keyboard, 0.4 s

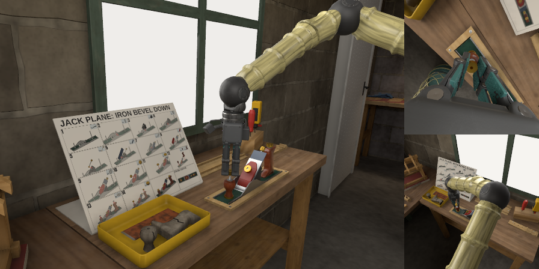R 95 324 837, 0 100 0, 9 0 100, 19. Base. Camera 426, 1 26 97, 100 -3 0

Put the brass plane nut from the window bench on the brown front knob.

> d1 f2 s1 x10
